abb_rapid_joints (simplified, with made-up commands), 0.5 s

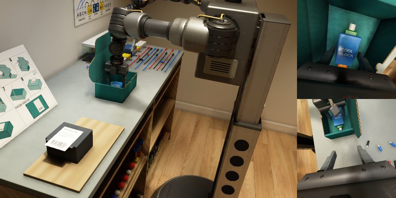R joints 100 42 -110 90 -55 26 53, 571 -238 170, -2 46 -89, 100 3 -1, 66. L joints 89 -10 -116 66 -66 10 80, 537 -28 38, -1 0 -100, -100 -3 1, 69. Torso joints 797. Base. Camera 49 1160 663, 22 -85 -47, -95 -29 8
T_ROB_R: MoveAbsJ [100.3,41.7,-110.4,90.0,-55.0,26.3,52.7], v10, fine, tool0;
T_ROB_R: g_MoveTo 65.6;
T_ROB_L: MoveAbsJ [89.0,-10.1,-116.1,65.9,-65.9,9.7,79.9], v10, fine, tool0;
T_ROB_L: g_MoveTo 69.4;
Set_torso [796.8];
Set_base [0.0,0.0,0.0];

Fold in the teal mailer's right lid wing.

T_ROB_R: MoveAbsJ [96.0,40.4,-109.6,78.1,-50.8,35.5,45.8], v100, fine, tool0;
T_ROB_L: MoveAbsJ [93.5,-7.4,-112.4,71.5,-69.0,10.4,81.9], v50, fine, tool0;
T_ROB_L: g_MoveTo 30.4;
